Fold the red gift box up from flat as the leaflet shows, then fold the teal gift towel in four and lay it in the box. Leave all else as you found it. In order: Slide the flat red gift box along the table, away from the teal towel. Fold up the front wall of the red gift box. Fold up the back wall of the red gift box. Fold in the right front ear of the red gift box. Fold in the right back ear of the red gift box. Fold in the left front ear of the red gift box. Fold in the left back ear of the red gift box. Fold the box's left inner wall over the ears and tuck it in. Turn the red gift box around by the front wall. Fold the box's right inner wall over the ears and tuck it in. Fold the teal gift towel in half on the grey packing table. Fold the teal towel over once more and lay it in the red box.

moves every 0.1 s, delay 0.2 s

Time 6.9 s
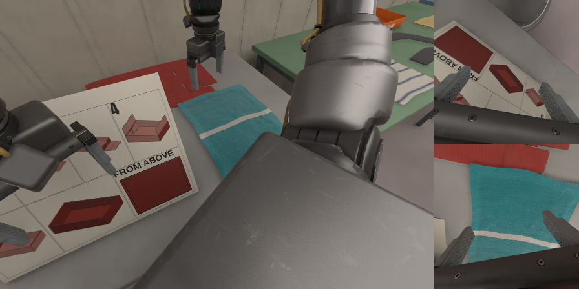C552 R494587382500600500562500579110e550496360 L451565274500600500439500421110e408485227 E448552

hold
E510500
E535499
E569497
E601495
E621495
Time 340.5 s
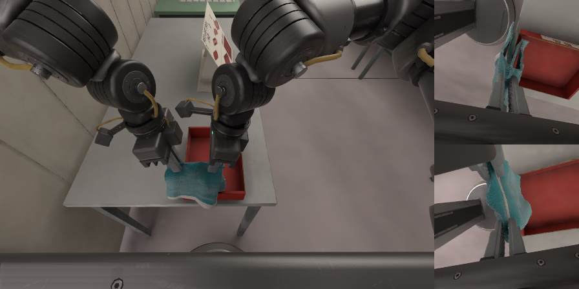C555 R498600301477597489500511599008e572526327 L478599301523597489501511599008e403522320 E500555

R501513497499500499500 L499513497
R501514499 L499515499
R501514500 L499516500500500500500
R501515501 L499516501
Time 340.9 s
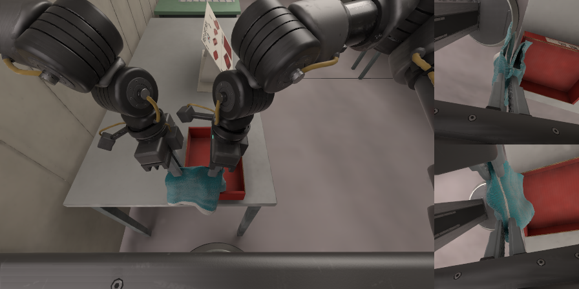C555 R498604300477596487500514599008e572529328 L478603300522596486501514599008e404526322 E500555

R501515502 L499517501
R501514502499500500500 L499516502499500500500
R501514502 L499517502
R501514502499500500500 L499517503
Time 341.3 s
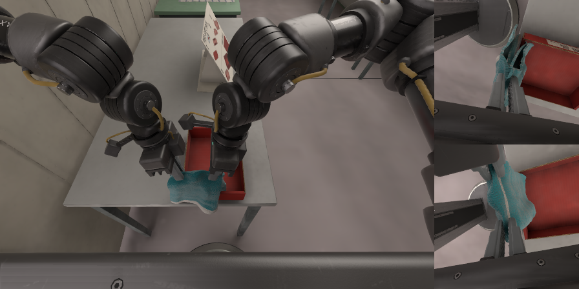C555 R498609300477596486500514599008e572533329 L478609300523596486501514599008e404530323 E500555

R501513503 L499516503
R501509502 L499510502
L499504500
hold
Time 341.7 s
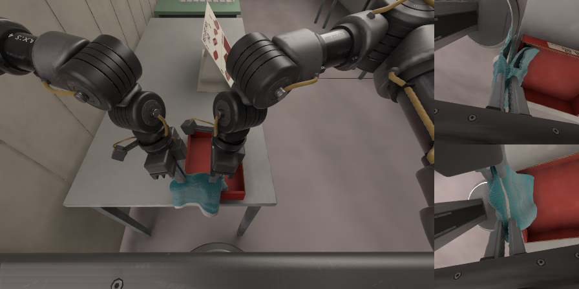C555 R498615301477596485500516599008e572538330 L478615301523596485501515599008e404537324 E500555

L499500499499500501500
hold
hold
hold
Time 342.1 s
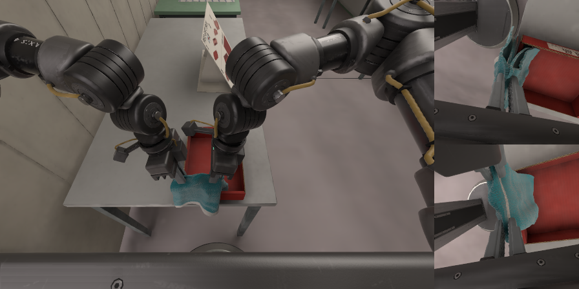C555 R498615301477596485500515599008e572539330 L478616301523596484500516599008e404537325 E500555

hold
hold
hold
hold
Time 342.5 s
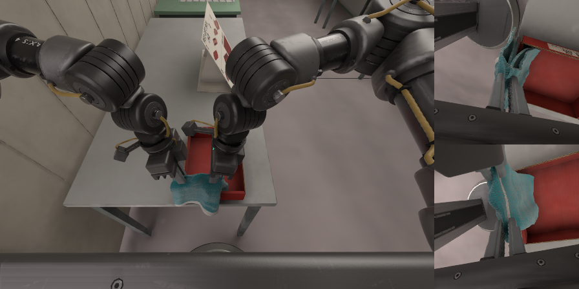C555 R498615301477596485500515599008e572539330 L478616301522596484500516599008e404537324 E500555

hold
hold
hold
hold
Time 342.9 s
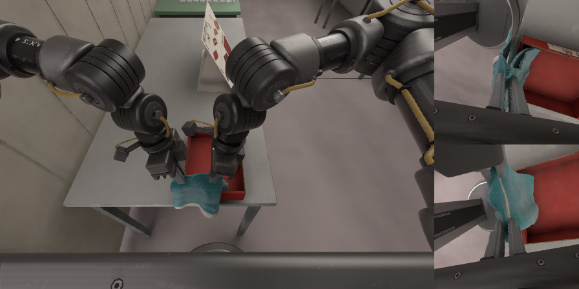C555 R498615301477596485500515599008e572539330 L478616301522596484501516599008e404537324 E500555

hold
hold
hold
hold
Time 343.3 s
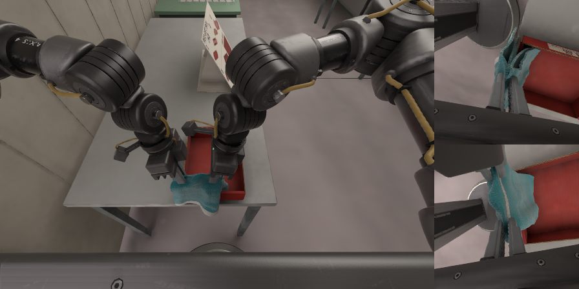C555 R498615301477596485500515599008e572539330 L478616301522596484501516599008e404537324 E500555

hold
R502504510498500499500 L499504510
R502508521497500499500 L500508520
R503511528496500500500 L500511527
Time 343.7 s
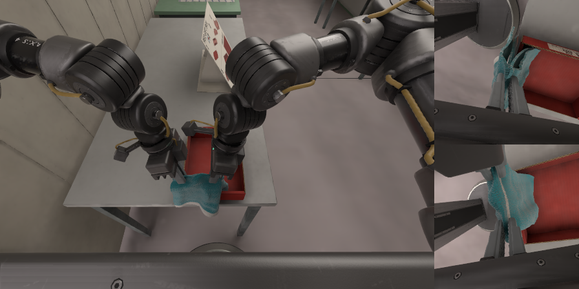C555 R498615301477596485500515599008e572539330 L478616301522596484501516599008e404538324 E500555

R504512528496500500500 L502510528
R509509522497500500500 L507508522e507502503
R515506515497500500500 L513505515
R519504510498500500500 L517503510501500500500
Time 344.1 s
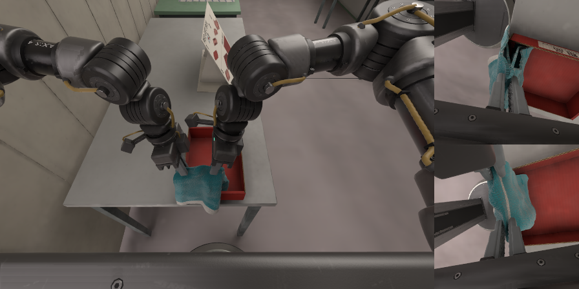C555 R499619309477595480500520598008e575542330 L479619310523596484500517599008e404541324 E500555

R521504510497500500500 L520503509
R521504511497500499500 L519503510
R521504511497500499500 L519503510
R520504510498500499500e517499497 L518503510
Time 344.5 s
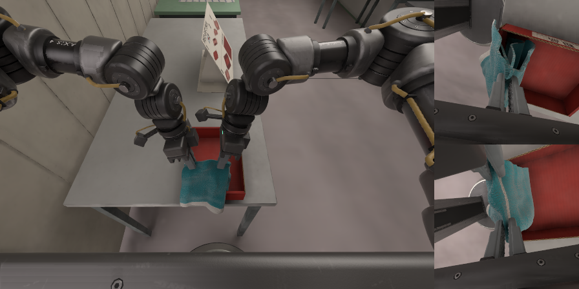C555 R506621315477594476500524597008e583545329 L486621315522596484501516599008e411541327 E500555

R520504511498500500500e517499496 L518503510
R515505514498500500500e509499497 L513504514
R509507518498500500500 L507506518499500500500
R504507521498500499500 L502507521498500500500
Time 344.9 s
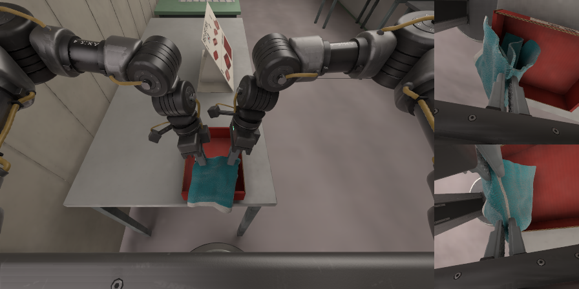C555 R512623318477594474500527596008e588545328 L492623319523596484501516599008e417542329 E500555

R503507522498500499500 L501507521
R503507522498500499500 L501507521498500500500
R504507521 L502507521
R503508521499500500500 L501508521498500501500
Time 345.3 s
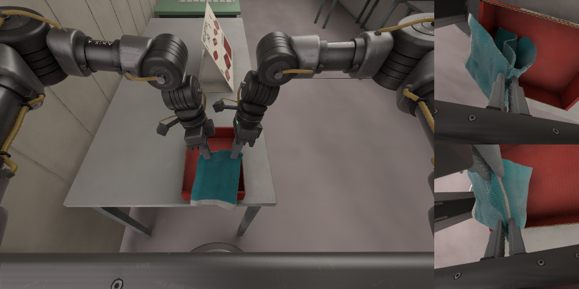C555 R514625326477593471500530596008e588546328 L494625326523596482501518598008e420544329 E500555

R501510521 L499510521498500501500
R499512521499500499500 L497512520497500500500
R498512520499500499500 L497512520497500500500
R499511520 L497512519
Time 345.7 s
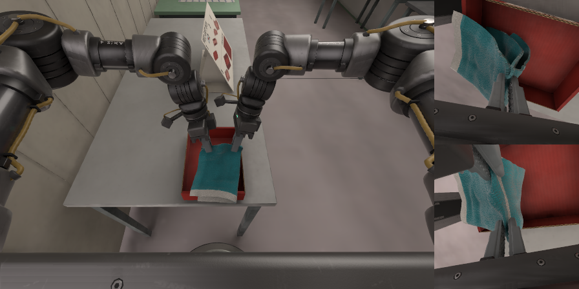C555 R515629335477592469500531595008e583548329 L494629335522595480501521598008e423547330 E500555

R499511519 L497512519498500501500
R497513519499500500500 L495513518498500500500
R494515518 L492514518497500500500
R491516518 L489516518497500500500
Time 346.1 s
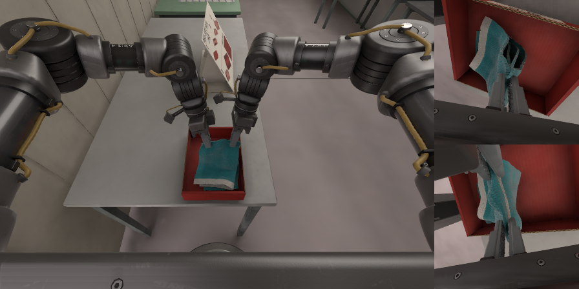C555 R514633342477592468500532595008e577550330 L494633342522595477501524597008e426549331 E500555

R490517517 L488516517497500501500
R490517517 L489517516497500501500
R492516517499500499500 L490516516
R494516516 L492517516498500500500
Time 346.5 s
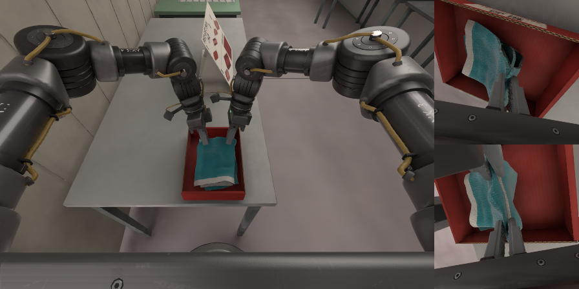C555 R511639348477592467500534594008e568554331 L490639348523594473501528596008e430553331 E500555

R495517516 L493518516
R495519515 L494519516498500500500
R496518515 L494517515
R498515512 L496514512
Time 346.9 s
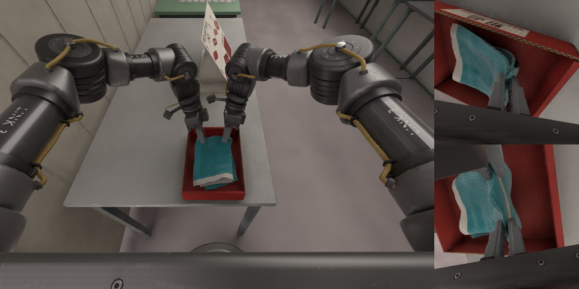C555 R508645354477591466500535594008e557558330 L488646354523593471501530595008e435557331 E500555

R500510510 L498510509
R501507508 L499508508
R501506507 L499506507
R501504506 L499504505
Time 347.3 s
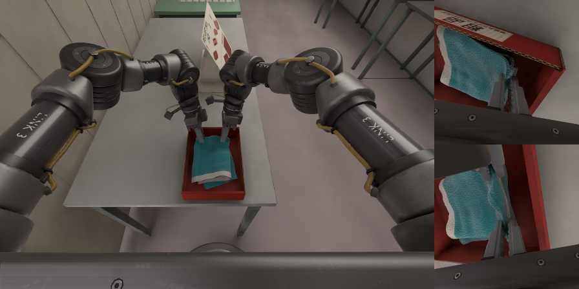C555 R507650358477591466500535594008e550561329 L487651358523592470501531595008e440560331 E500555

L499502502
hold
hold
hold
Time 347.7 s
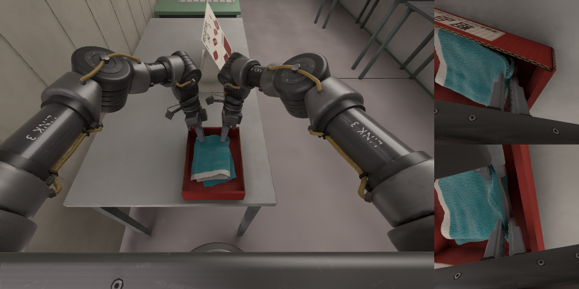C555 R507652360477591466500535594008e546563328 L487652360523593470501531595008e443561330 E500555

R501499499500500500505 L499500499500499501510
R501499498500500500517 L499500498499499501517
R501499498 L499499497
R500499498
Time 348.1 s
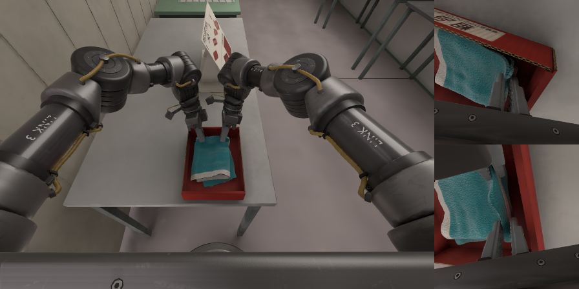C555 R507652360477591466500535594025e547563328 L486652360522593470500531595012e442561330 E500555

R500498498 L501498498
R500496499 L500497499
R500490502 L500490502
R499484505500500500503 L500483505
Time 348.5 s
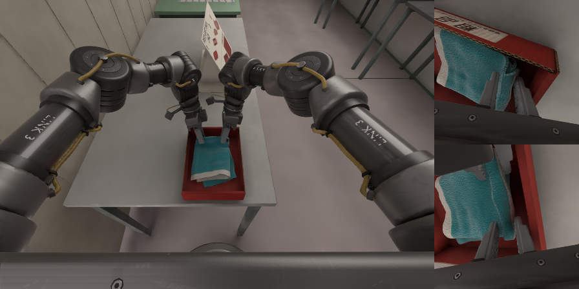C555 R507651359477591466500535594025e548563328 L486652359522593469500531595025e442561330 E500555

R499479507 L501478507500500500503
R500478506501500500507 L499478506501500500507
R503477502503500500500 L491477502503500500500e479479502
R505476497506500500504 L482475497505500500504
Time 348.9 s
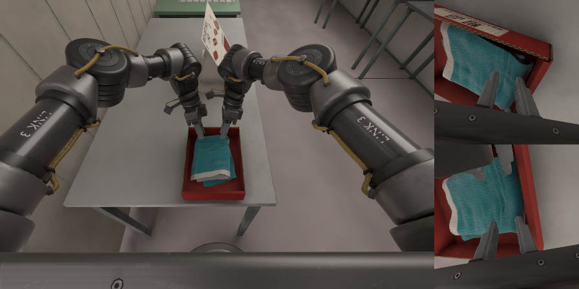C555 R507644362477592467500534594032e547558329 L486645362522593470500531595032e443556331 E500555

R506474494508500500500 L476473494507500500500
R506473493509500500504 L475473493507500500504
R506473493509500500500 L475473494507500500500
R505475494508500500500 L477475494506500500500
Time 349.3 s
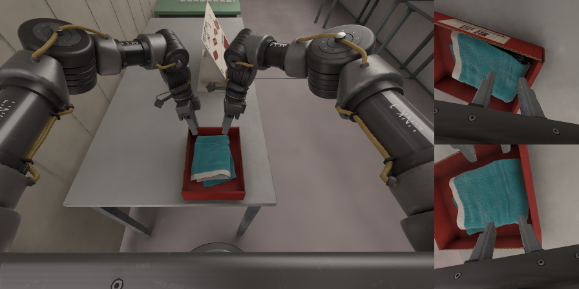C555 R509636360477594474500527596040e558552330 L480636360522595476500524597040e431549331 E500555

R504483497506500500500 L484483496
hold
L499499500500500500500
hold
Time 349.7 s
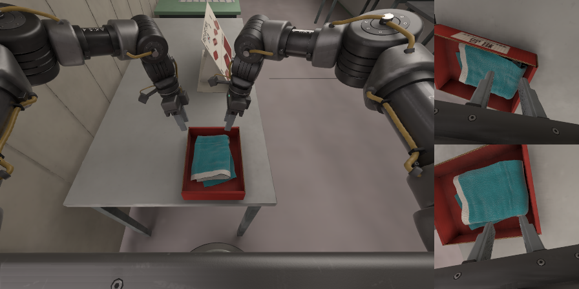C555 R511628359478596484500517599040e571545331 L472628359522596483500518598040e416542329 E500555

hold
L500500499
hold
R500500499
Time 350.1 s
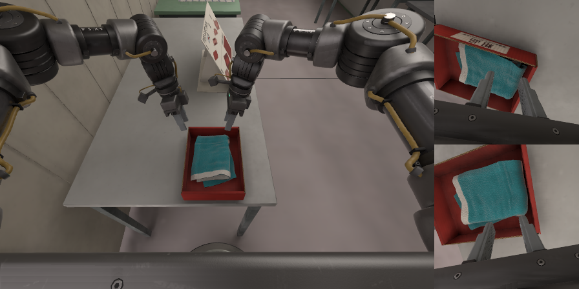C555 R510628359478596483500517599040e571545330 L472628359522596483500517598040e415542328 E500555

R501501499
hold
hold
hold
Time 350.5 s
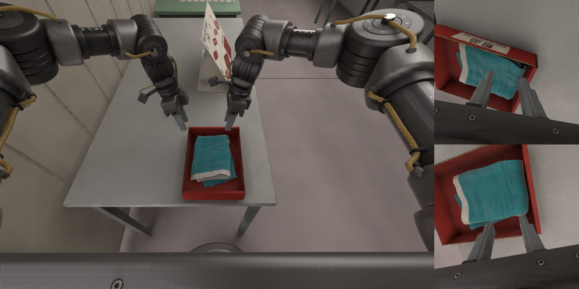C555 R511628359478596483500517599040e571546330 L472628359522596483500518598040e415542328 E500555

R500500493502493500500e501493499
R501501487505485499503e503490499
R502502483507480499500
R502502483508480499500
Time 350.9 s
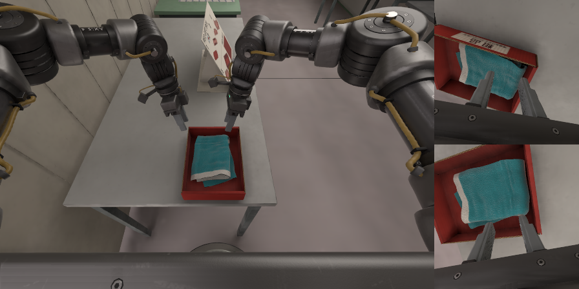C555 R511628356479597484492515599040e571543330 L472628359522596483500518598040e415542328 E500555

R502502484508481499500
R501502484507481499500
R501502483507480499500
R501502483507480499500
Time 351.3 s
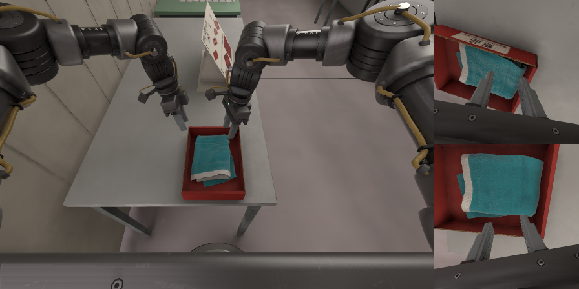C555 R511629350484598489467505594043e574541330 L472628359522596483500518598040e415542328 E500555

R501501484507480499503
R501502484507480499500
R501502483508480499500
R501503483507481498500
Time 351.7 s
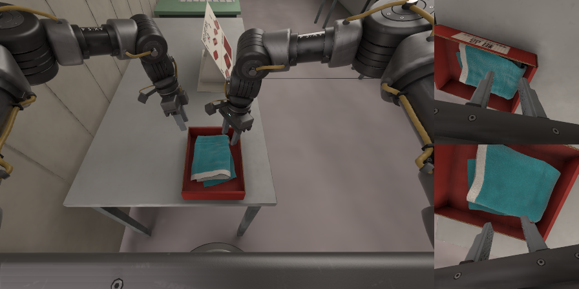C555 R512630344488599495443497582046e574539330 L472628359522596483500518598040e415542328 E500555

R501504485505480498500
R500507486503479498500
R499509487502478498500
R499510487501479497500e490500501
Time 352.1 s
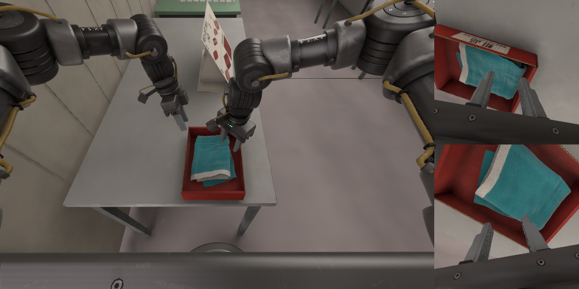C555 R512632338491600500423493564046e574538330 L472628359522596483500518598040e415542328 E500555

R499510487501479497500e487497500
R499510487501479497500e487498500
R499509486501478498500
R499509487501479498500
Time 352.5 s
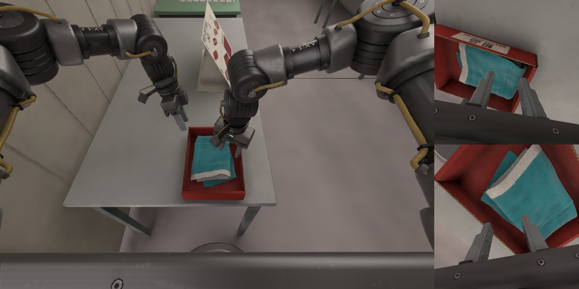C555 R512635333495600499408495539046e569537330 L472628359522596483500518598040e415542328 E500555

R499510487501479498500
R499510487501479497500
R499510487501479497500
R499510488501480498500
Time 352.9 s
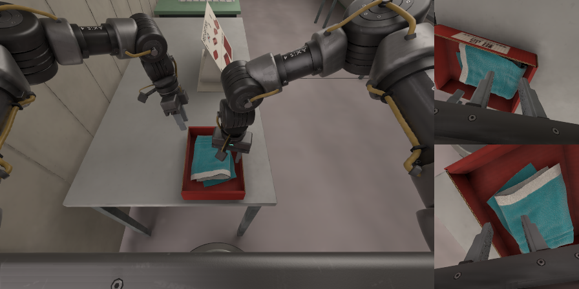C555 R511639328498600499401498512046e565538330 L472628359522596483500518598040e415542328 E500555

R499512491501486499500
R500513496
R501515498
R501515499
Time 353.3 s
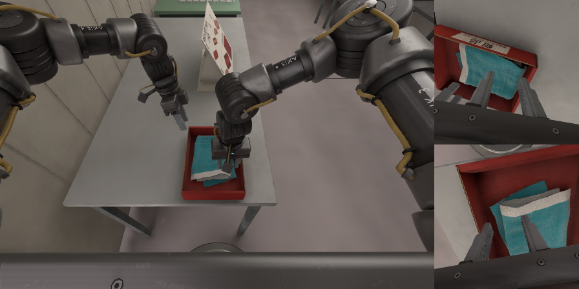C555 R511644325500600500400500493046e562541330 L472628359522596483500518598040e415542328 E500555

R500510500
hold
R500500500
hold
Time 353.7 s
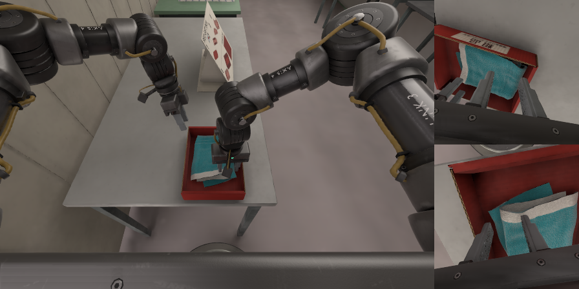C555 R511648325500600500400500493046e562544330 L472628359522596483500518598040e415542328 E500555

hold
hold
hold
R500499501
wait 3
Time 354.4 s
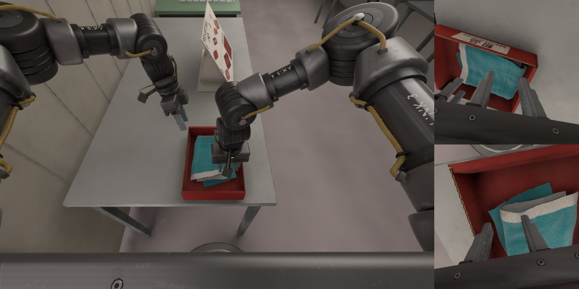C555 R511647325500600500400500493046e562544330 L472628359522596483500518598040e415542328 E500555

R500505500
R499511501
R499514501
R499514501
R500512500
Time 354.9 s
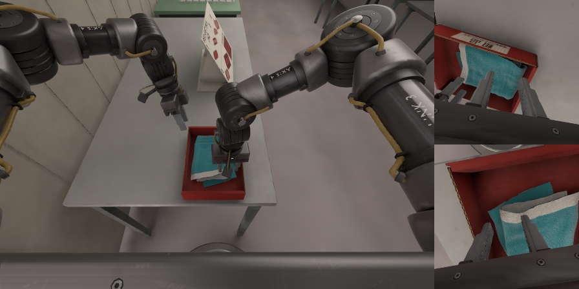C555 R511650325500600500400500493046e561547331 L472628359522596483500518598040e415542328 E500555

R500511500
R500509500e496503500
R500509500e497504500
R500506500
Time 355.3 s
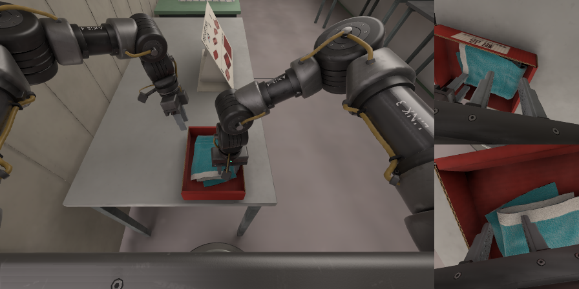C555 R511654326500600500400500493046e560550331 L472628359522596483500518598040e415542328 E500555

hold
hold
hold
R500501500
